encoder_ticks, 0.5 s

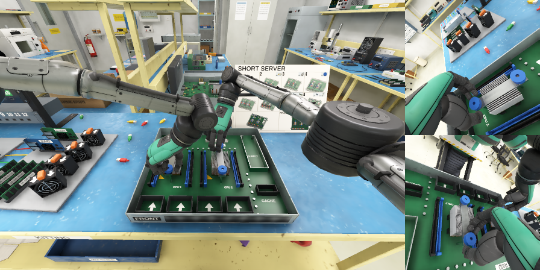R joints 98 6 -90 34 122 -108 -117, 554 -59 83, 0 0 -100, -86 51 0, 30, tips 15 24 124, 24 69 125, 7 70 125, -10 40 66, -21 39 60. L joints 124 18 -118 102 101 -102 164, 451 102 83, 0 -2 -100, -1 -100 2, 31, tips 15 -24 125, 24 -69 126, 6 -69 126, -10 -40 66, -21 -39 59. Torso joints 220. Base. Camera 158 0 433, 79 0 -61, 0 -100 0
3162,2120,1029,2434,3431,817,720,30,15,24,124,24,69,125,7,70,125,-10,40,66,-21,39,60,3461,2252,702,3203,3196,890,3912,31,15,-24,125,24,-69,126,6,-69,126,-10,-40,66,-21,-39,59,220,0,0,2048

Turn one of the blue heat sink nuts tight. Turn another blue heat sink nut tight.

3161,2123,1030,2441,3432,819,723,20,15,29,124,24,63,125,7,64,125,-10,40,66,-21,39,60,3461,2253,702,3203,3196,890,3911,17,15,-30,125,24,-62,126,6,-63,126,-10,-40,65,-21,-39,59,220,0,0,2048
